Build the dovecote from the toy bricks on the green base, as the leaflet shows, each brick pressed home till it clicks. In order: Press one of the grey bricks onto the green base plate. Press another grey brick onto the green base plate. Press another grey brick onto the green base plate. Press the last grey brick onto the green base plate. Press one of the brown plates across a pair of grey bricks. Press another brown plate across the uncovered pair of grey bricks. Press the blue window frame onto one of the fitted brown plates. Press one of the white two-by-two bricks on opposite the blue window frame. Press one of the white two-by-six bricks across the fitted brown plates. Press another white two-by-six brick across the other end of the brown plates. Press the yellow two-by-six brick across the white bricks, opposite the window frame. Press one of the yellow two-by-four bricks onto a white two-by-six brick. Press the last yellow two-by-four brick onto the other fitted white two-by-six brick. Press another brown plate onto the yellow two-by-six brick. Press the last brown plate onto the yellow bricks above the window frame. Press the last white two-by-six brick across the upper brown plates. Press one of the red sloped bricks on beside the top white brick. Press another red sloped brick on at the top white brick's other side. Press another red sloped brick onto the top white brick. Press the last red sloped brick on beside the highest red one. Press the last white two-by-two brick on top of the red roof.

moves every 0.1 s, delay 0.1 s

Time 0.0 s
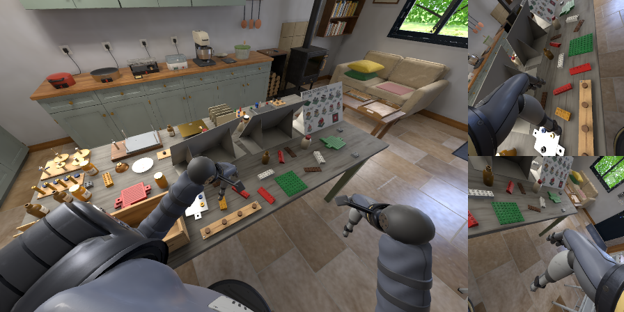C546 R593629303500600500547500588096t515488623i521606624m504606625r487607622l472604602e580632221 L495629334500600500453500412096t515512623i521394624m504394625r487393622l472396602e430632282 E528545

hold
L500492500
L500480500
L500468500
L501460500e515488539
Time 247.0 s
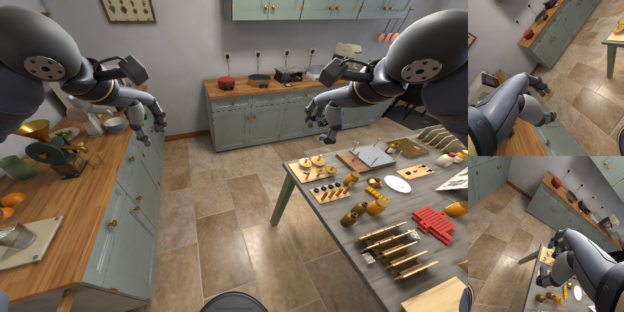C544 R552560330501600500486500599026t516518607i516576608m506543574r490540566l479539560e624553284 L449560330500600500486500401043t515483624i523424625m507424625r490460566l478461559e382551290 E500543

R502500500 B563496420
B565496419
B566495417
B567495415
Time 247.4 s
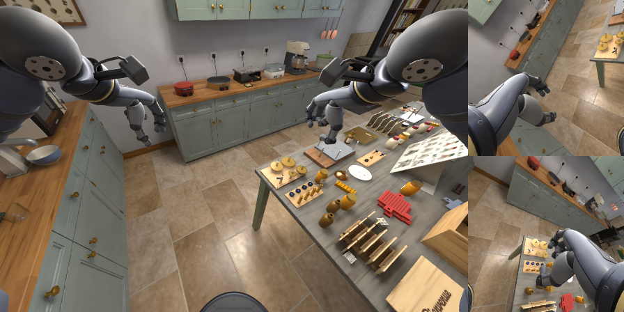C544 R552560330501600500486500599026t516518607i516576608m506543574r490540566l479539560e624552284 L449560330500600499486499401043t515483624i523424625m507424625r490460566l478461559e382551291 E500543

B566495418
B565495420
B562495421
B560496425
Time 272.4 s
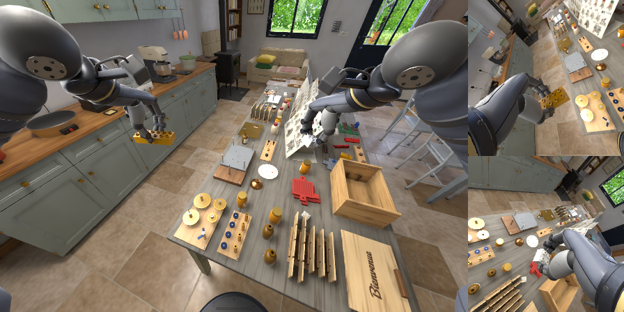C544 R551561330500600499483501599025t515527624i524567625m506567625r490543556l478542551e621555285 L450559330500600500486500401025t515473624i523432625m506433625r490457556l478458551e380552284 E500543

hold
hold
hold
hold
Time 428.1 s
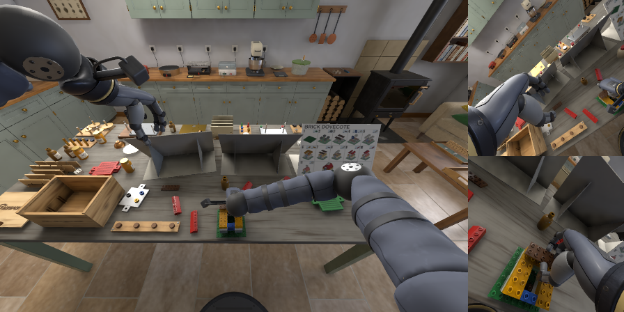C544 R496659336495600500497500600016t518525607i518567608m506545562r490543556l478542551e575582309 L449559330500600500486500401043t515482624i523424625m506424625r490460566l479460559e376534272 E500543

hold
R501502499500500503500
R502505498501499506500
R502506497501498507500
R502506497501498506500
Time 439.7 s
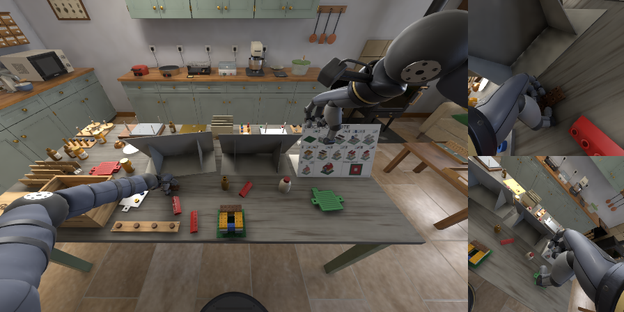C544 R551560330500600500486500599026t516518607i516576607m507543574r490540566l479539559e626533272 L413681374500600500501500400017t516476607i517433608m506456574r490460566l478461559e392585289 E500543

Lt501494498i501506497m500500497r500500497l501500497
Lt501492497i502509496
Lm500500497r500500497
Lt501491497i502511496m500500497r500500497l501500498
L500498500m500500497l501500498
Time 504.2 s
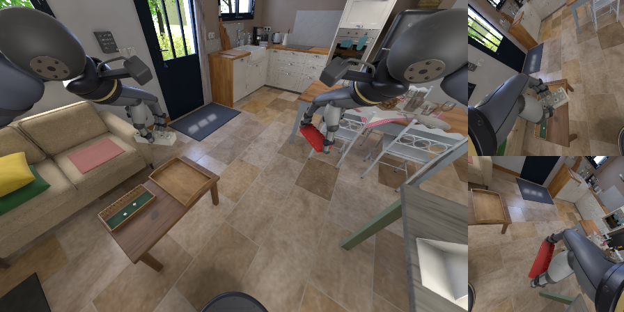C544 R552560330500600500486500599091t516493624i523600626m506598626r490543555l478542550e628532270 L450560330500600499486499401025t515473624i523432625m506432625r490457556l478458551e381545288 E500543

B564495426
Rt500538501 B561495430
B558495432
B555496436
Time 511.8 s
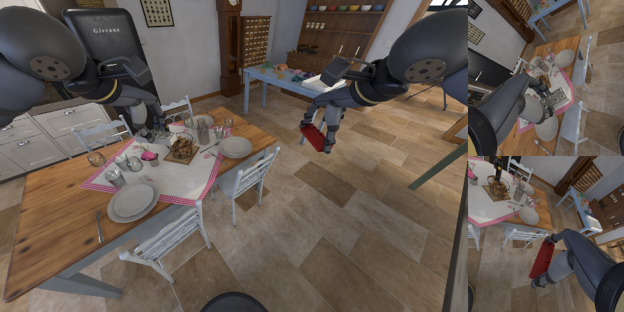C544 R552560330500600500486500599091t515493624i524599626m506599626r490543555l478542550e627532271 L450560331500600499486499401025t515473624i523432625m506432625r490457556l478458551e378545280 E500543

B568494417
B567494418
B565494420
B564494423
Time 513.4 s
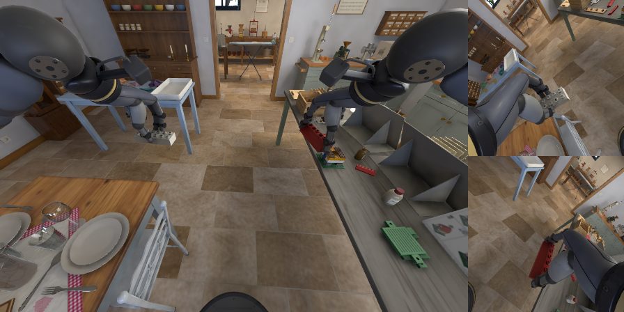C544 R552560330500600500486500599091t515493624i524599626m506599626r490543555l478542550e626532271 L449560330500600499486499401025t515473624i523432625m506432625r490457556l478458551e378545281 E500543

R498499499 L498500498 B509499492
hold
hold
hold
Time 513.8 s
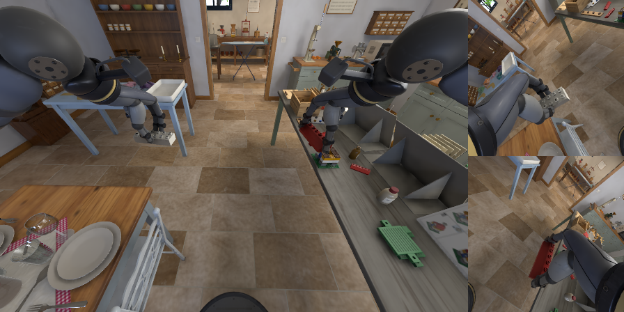C544 R551560330500600499486501599091t515493624i524599626m506599626r490543555l478542550e626532271 L449560330500600499486499401025t515473624i523432625m506432625r490457556l478458551e378545279 E500543

hold
hold
Rt502537501i497483503
hold
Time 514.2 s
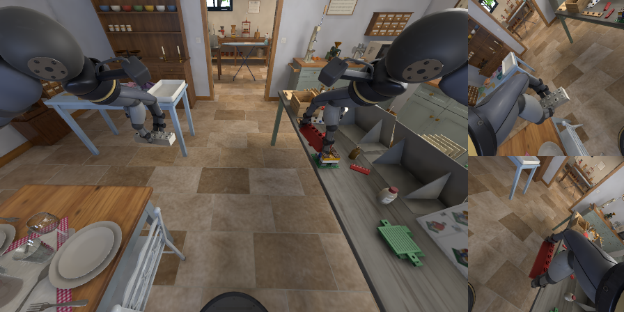C544 R551560330500600500486500599091t515493624i524599626m506599626r490543555l478542550e626532271 L449560330500600500486499401025t515473624i523432625m506432625r490457556l478458551e378546280 E500543

hold
hold
B501500500
B506500500
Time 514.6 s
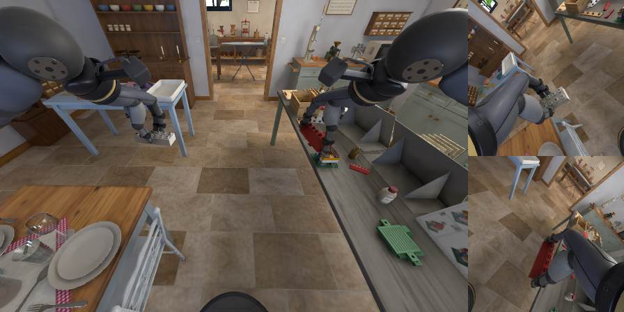C544 R551560330500600500486500599091t515493624i523599626m506598626r490543555l478542550e626532272 L449560330500600500486499401025t515473624i523432625m506432625r490457556l478458551e378546280 E500543

B514500500
B522500503
B529500506
B536501508
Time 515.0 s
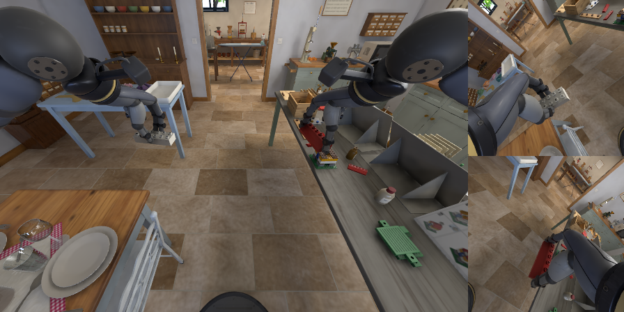C543 R551560330500600500486500599091t515493624i523599626m506598626r490543555l478542550e626532274 L449559330500600500486500401025t515473624i523432625m506432625r490457556l478458551e377546283 E500543

Rt500537501m501479499 B543501508
Lt503468488 B549501506
B555501504
B560502504
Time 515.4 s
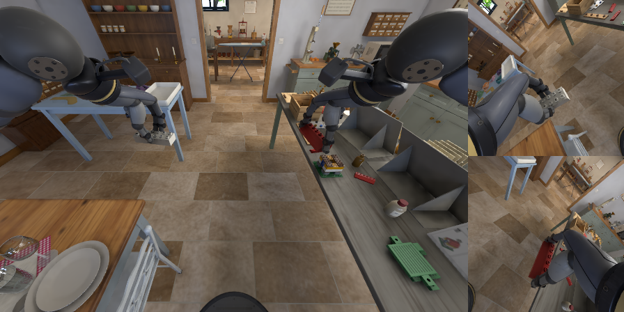C543 R551560330500600500486500599091t515493624i523599626m506598626r490543555l478542550e626532272 L449560330500600500486500401025t515473624i523432625m506432625r490457556l478458551e378546281 E500543

B564502503
B567502501
B570502499
B572501498
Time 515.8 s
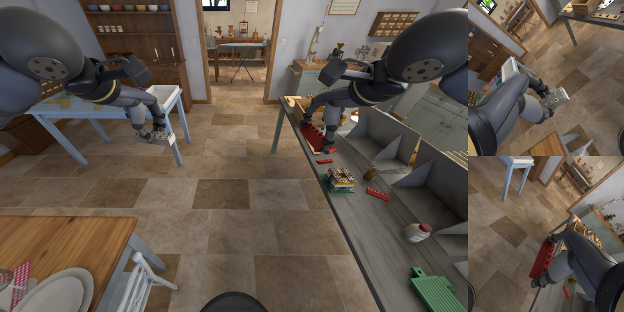C544 R551560330500600500486500599091t515493624i523599626m506598626r490543555l478542550e626532275 L449560330500600500486500401025t515473624i523433625m506433625r490457556l478458551e378546284 E500543

B573501496
B573501496
B572501496
B570501496
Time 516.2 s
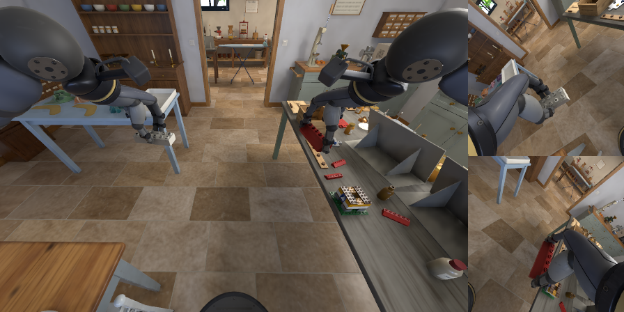C544 R551560330500600500486500599091t515493624i523599626m506598626r490543555l478542550e626532275 L449560330500600499486499401025t515473624i523433625m506433625r490457556l478458551e378545284 E500543

B567501496
B564501496
B560500495
B556500496
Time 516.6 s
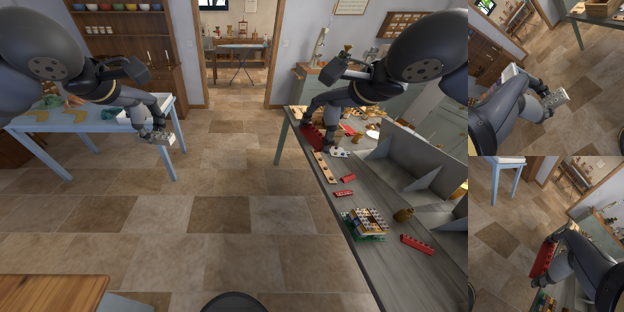C544 R551560330500600500486500599091t515493624i523599626m506598626r490543555l478542550e626532271 L449560330500600499486499401025t515473624i523433625m506433625r490457556l478458551e378545280 E500543

B550500498
B544500499
B537500498
B530500499
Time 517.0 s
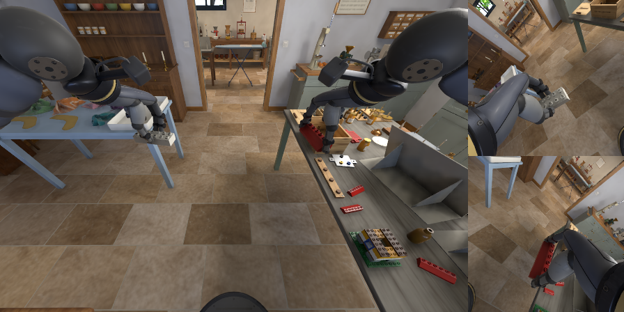C544 R551560330500600499486501599091t515493624i523599626m506598626r490543555l478542550e626532272 L449560330500600499486499401025t515473624i523433625m506433625r490457556l478458551e378545281 E500543

B523500499
B516500499
hold
B502500498
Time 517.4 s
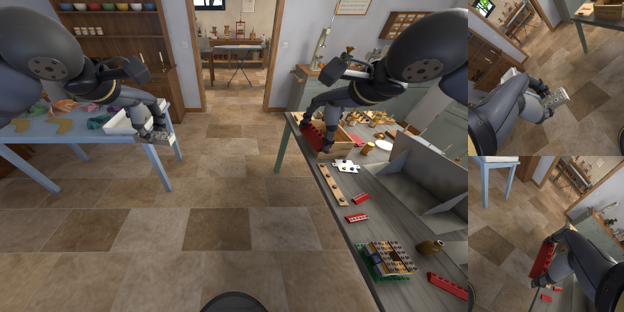C544 R551560330500600499486501599091t515493624i523599626m506598626r490543555l478542550e626532271 L449560330500600499486499401025t515473624i523433625m506433625r490457556l478458551e378545279 E500543

Rt499537501i499483503 B503500493
B506500483
B508500473
L502501504 B511500464
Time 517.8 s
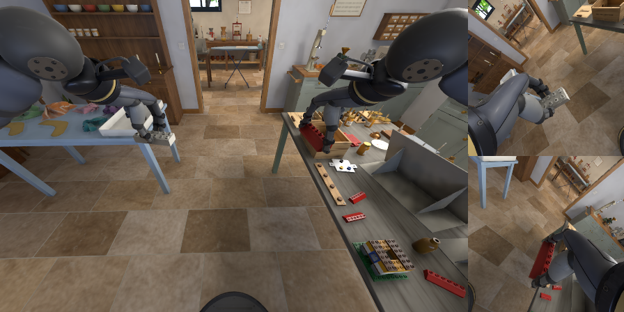C543 R551559330500600500486500599091t514493624i523599626m506599626r490543555l478542550e626532273 L449559330500600500486500401025t515473624i523433625m506433625r490457556l478458551e378546281 E500543

R503501502 B514500456
L502500500 B517500448
Rt502537501 B519499440
L501500500 B520499434
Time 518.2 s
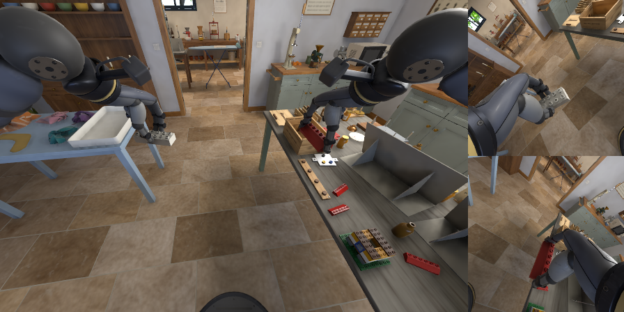C544 R552560330500600500486500599090t513493624i524599626m506599626r490543555l478542550e627532269 L449560330500600500486500401025t515473624i523433625m506433625r490457556l478458551e380545284 E500543

B522499429
R501500500 B524499425
B525498419
B525498416
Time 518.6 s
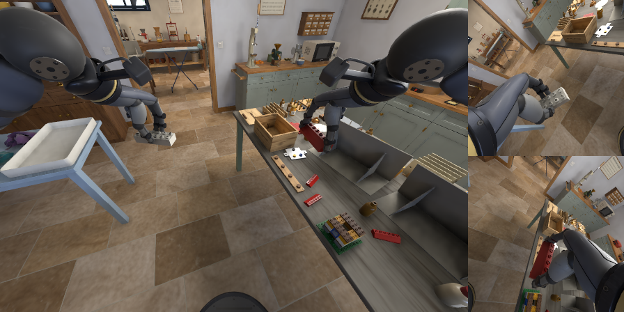C544 R552560330500600500486500599090t513493624i524599626m506599626r490543555l478542550e628532268 L450560330500600499486499401025t515473624i523433625m506433625r490457556l478458551e380545285 E500543

R502500499t503537501i497483503 L502499500 B526498415
B527498415
B527498414
B526498416
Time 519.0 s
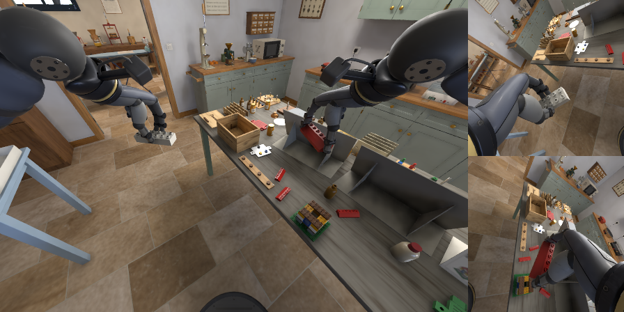C544 R552560330500600500486500599091t515493624i523599626m506599626r490543555l478542550e626532271 L450560331500600499486499401025t515473624i523433625m506433625r490457556l478458551e378545280 E500543

B526498418
B525498421
B524498425
B522498430
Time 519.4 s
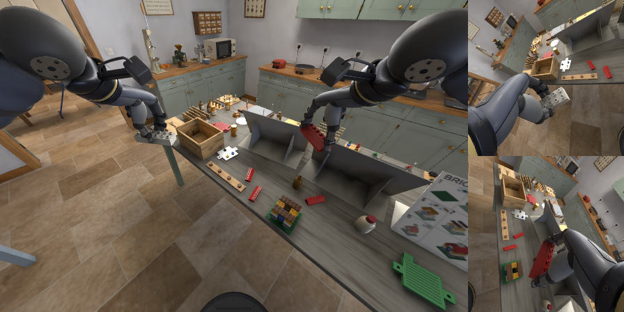C544 R552560330500600500486500599091t515493624i523599626m506598626r490543555l478542550e628532268 L450560331500600499486499401025t515473624i523433625m506433625r490457556l478458551e380545285 E500543

B520498437
R499500499 B518499444
L499500498 B516499451
B513499458
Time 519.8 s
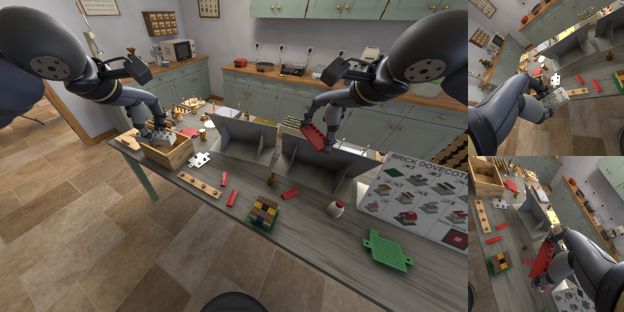C544 R552560330500600500486500599091t515493624i523599626m506598626r490543555l478542550e626532271 L450560331500600499486499401025t515473624i523433625m506433625r490457556l478458551e378545280 E500543

R499499499 B511499466
L499499498 B508499476
B505499484
R498499500 L498499498
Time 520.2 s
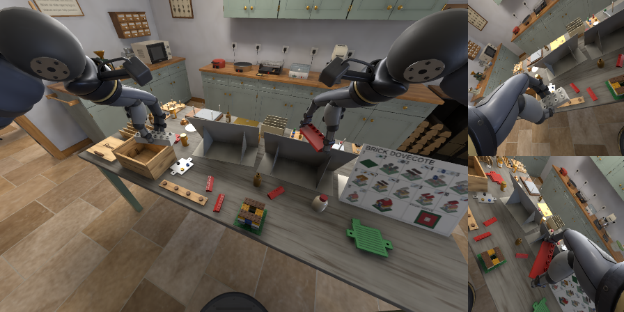C544 R552560330500600500486500599091t515493624i523599626m506598626r490543555l478542550e626532271 L449560330499600499486499401025t515473624i523433625m506433625r490457556l478458551e378545280 E500543

R498499499
hold
hold
hold
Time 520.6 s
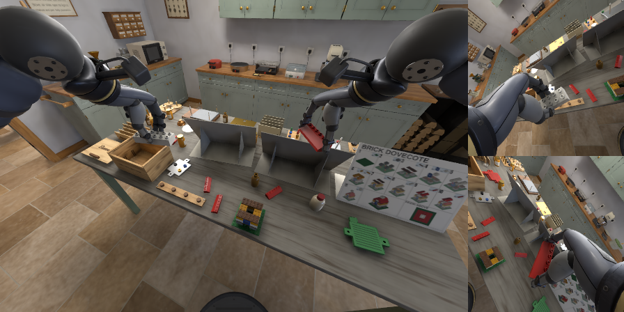C544 R551560330500600500486500599091t515493624i523599626m506598626r490543555l478542550e626532272 L449560330500600500486500401025t515473624i523433625m506433625r490457556l478458551e378546280 E500543

hold
L512513500500508500500 B500500500
L523527500500516500500
L532537501500522500500
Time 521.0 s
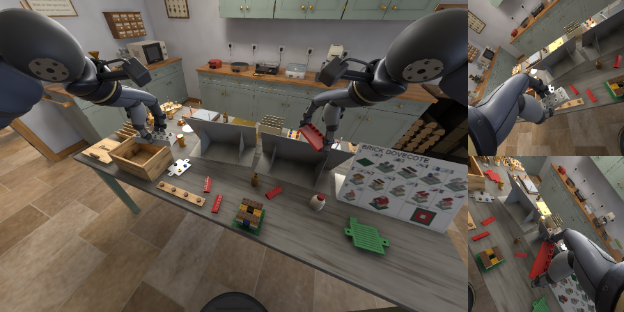C544 R551560330500600500486500599091t515493624i523599626m506598626r490543555l478542550e626532271 L452563330499600499479499402025t515473624i523433625m506433625r490457556l478458551e378548281 E500543

L537542502500525500500
L540546502500527499500
L540546501500528499500
L539546501500528499500e514524515
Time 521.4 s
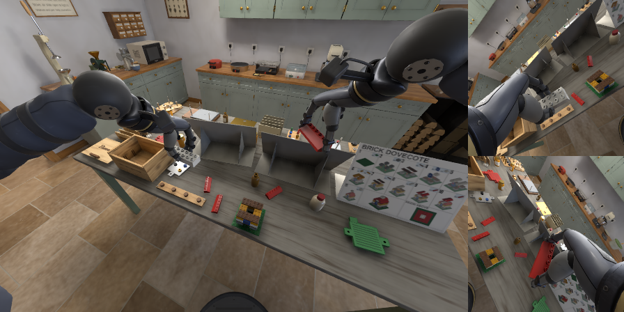C544 R551560330500600500486500599091t515493624i523599626m506598626r490543555l478542550e626532271 L466579331499600499449499414025t515473624i523433625m506433625r490457556l478458551e381555286 E500543

L539546501500528499500e517523516
L539547501500528499500
L539547501501527499500
L538548501501527499500
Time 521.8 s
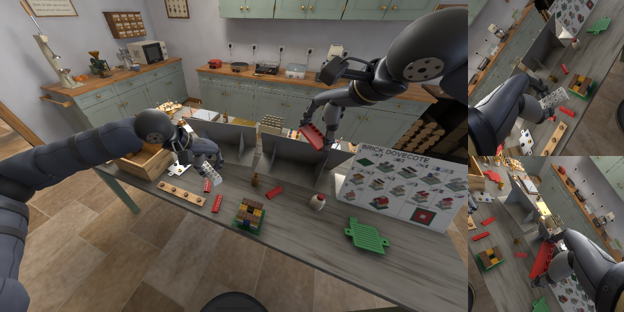C544 R551560330500600500486500599091t515493624i523599626m506598626r490543555l478542550e626532271 L483599332499600499418499442025t515473624i523433625m506433625r490457556l478458551e389566293 E500543

L538547502500528500500
L538548502500528500500
L537548501501527499500
L536549501501527499500
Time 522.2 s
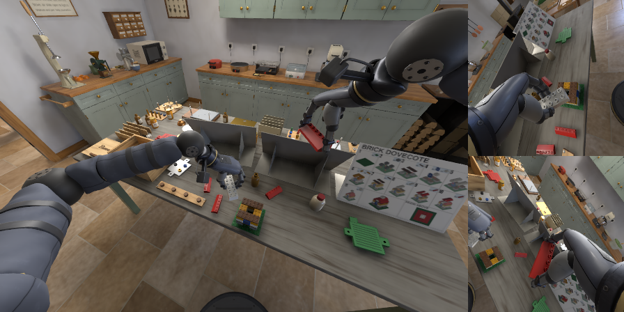C544 R551560330500600500486500599091t515493624i523599626m506598626r490543555l478542550e626532271 L501622332499600499401499485025t515473624i523433625m506433625r490457556l478458551e406580302 E500543

L535548501500527499500
L531547500500526500500
L526544500501524499500e541518505
L517538501501518499500
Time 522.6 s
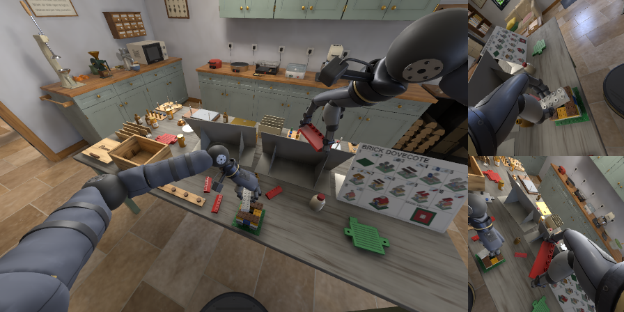C544 R551560330500600500486500599091t515493624i523599626m506598626r490543555l478542550e626532271 L515642333499600499403500523025t515473624i523433625m506433625r490457556l478458551e425590305 E500543

L509530500501511500500
L503516500
hold
L499499500
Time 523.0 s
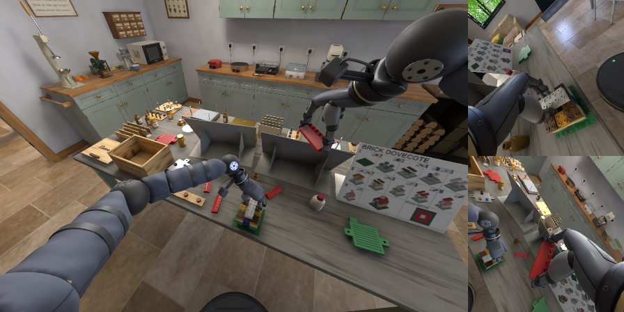C544 R551560330500600500486500599091t515493624i523599626m506598626r490543555l478542550e626532271 L519653333500600500407500537025t515473624i523433625m506433625r490457556l478458551e431594305 E500543

hold
Rt500537501i499483503 L499500500
L498503500499500500500
L496505499498500500500
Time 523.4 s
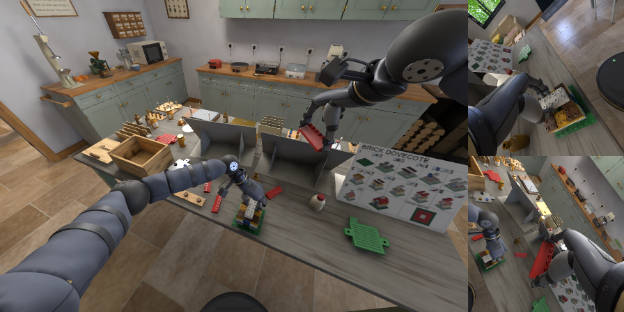C544 R551560330500600500486500599091t515493624i523599626m506599626r490543555l478542550e626532271 L518653333500600500407500537025t515473624i523433625m506433625r490457556l478458551e431594305 E500543

L496506499
L498505500
L500503500
L500502500500500501500
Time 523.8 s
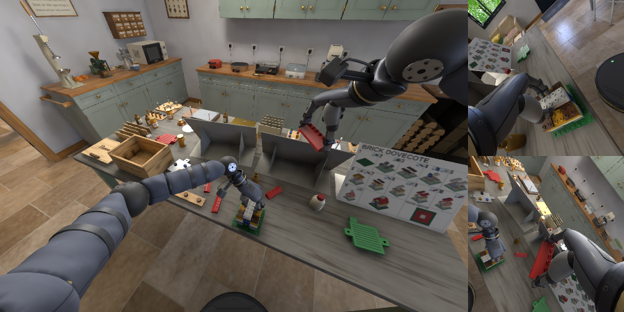C544 R551560330500600500486500599091t514493624i524599626m506599626r490543555l478542550e626532271 L517655333500600498407501537025t515473624i523433625m506433625r490457556l478458551e431595305 E500543

hold
hold
L500505500
L500508500
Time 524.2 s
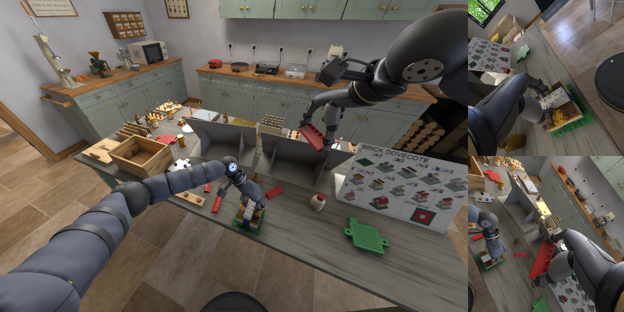C544 R551560330500600500486500599091t514493624i524599626m506599626r490543555l478542550e626532271 L517655333499600498407500537025t515473624i523433625m506433625r490457556l478458551e431595305 E500543

L500511500
Rt502537501i498482503 L500514500
L499516500t504465486i498516495m500515494
L499517501
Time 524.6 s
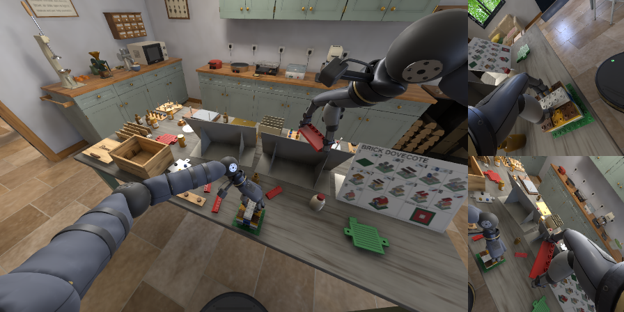C543 R552560330500600500486500599091t514493624i524599626m506599626r490543555l478542550e626532272 L518656333500600499407500537025t515474624i523434625m506434624r490457556l478458551e432596305 E500543

L499515500
L499513500
L499508500
L499505500
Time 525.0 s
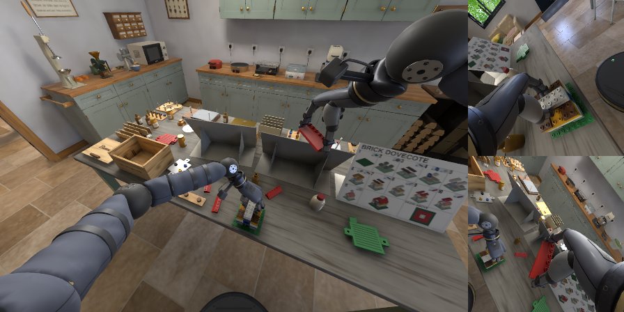C543 R552560330500600500486500599091t515493624i524599626m506599626r490543555l478542550e626532272 L518657333500600499407500537025t515474624i523434625m507434624r490457556l478458551e432596305 E500543

L499502500
L499499500
L499498500
hold
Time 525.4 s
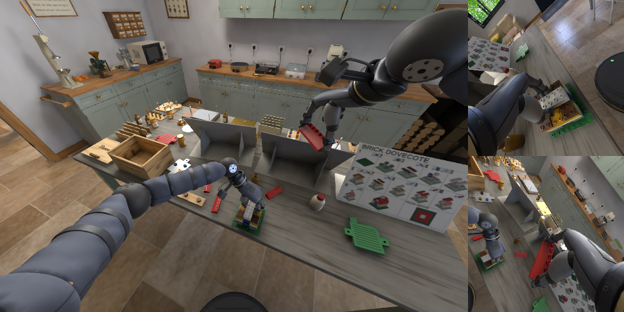C544 R551560330500600500486500599091t515493624i524599626m506599626r490543555l478542550e626532271 L517657333499600498407500537025t515474624i523433625m507433624r490457556l478458551e431596304 E500543

hold
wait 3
Lt502482495i499508498m499508498
Lt500499500i500501500m500501500
L500498500t500501500i500499500m500499500
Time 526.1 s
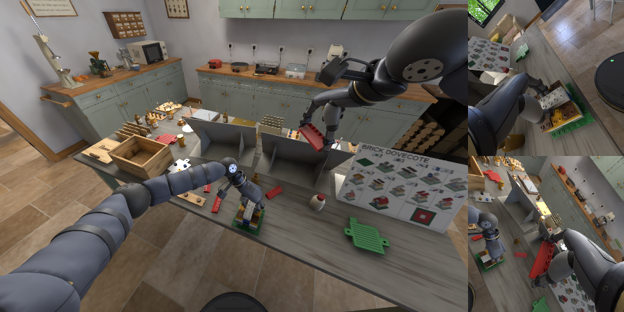C544 R551560330500600500486500599091t515493624i524599626m506599626r490543555l478542550e626532271 L517657333499600498407500537027t515475625i523433625m506433625r490457556l478458551e431596304 E500543

Lt500502500i500497500m500497500
L500498500t500502500i500496500m500496500
Rt503537501i497482503 L500495499500499500500t500500499i500499500m500499500
L498484499500496500500t500509499i500492500m500492500r500501502l500501501
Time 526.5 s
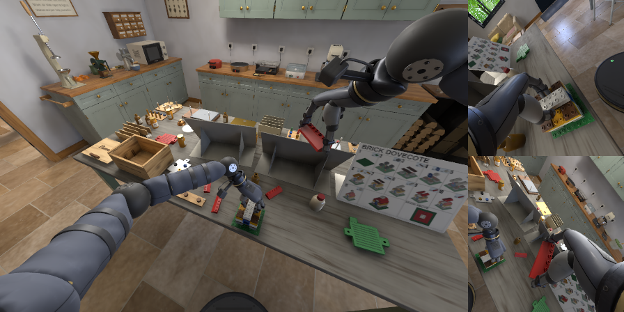C544 R551560330500600500486500599091t515493624i524599626m506598626r490543555l478542550e626532271 L517656333499600498407500537033t515478625i523429625m506429625r490457556l478458551e431596304 E500543

L494471500500492500500t500516499i500483500m500483500r500502506l501502505e482485504
L485461500500485500500t500523500i501476500m500476500r500501504l500501504e468479502
L475454499500478500500t500523500i500479500m500476500r500503504l500501503
L469451498501474500500t500515500i500489500m500486500r500502504l500500502
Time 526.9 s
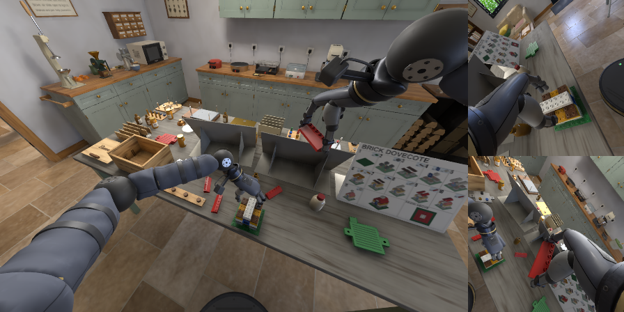C544 R551560330500600500486500599091t516493624i523599626m506598626r490543555l478542550e626532271 L511640333499600499401500516080t515500624i523405626m507405625r490459561l478460555e418587304 E500543

R497502499 L466451498500473500500i500494500
R491516501500503500500t500537501i498482503m501480498 L465451498500473500500l501500502
R483533503500506500500 L465451499500473501500r500500502
R475547505500508500500 L464453499499473501500l500500502
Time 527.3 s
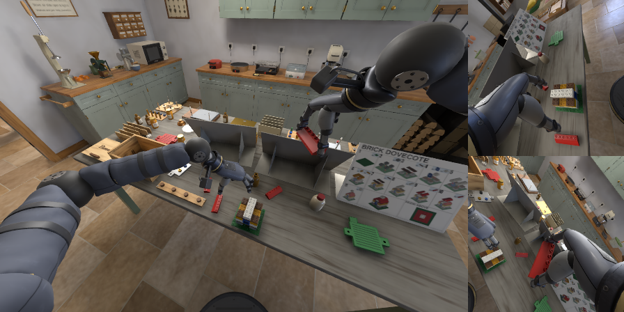C544 R549564331500600500489500599091t516493624i523599626m506598626r490543555l478542550e625532273 L499621332500600500402500481093t515507624i523399626m507400625r490460564l478460557e404579301 E500543

R470554506500510500500 L463453499499473500500r500499501l500500502e467470483
R469557505500510500500e473506536 L462453499499473500500r500499501e471471483
R469558504501510500500e469510538 L462453499500473500500e475473482
R470558504501510500500t499537501e465516539 L463453498500473500500
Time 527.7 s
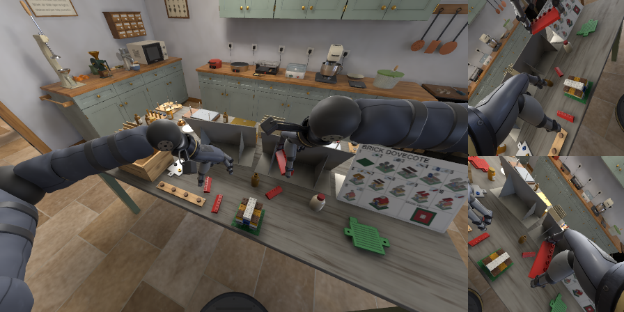C544 R537588333500600499502501600091t516493624i523599626m506598626r490543555l478542550e617535285 L483601331500600500417500444093t515507624i523399626m507400625r490460566l478460559e390567293 E500543

R471558504500510500500e462522538 L463453498500473501500
R472558505500511500500e458528536 L463453498499473501500
R471558505501511500500e459532532 L463453499499473500500
R472559505501510500500e456534527 L462454499499473500500
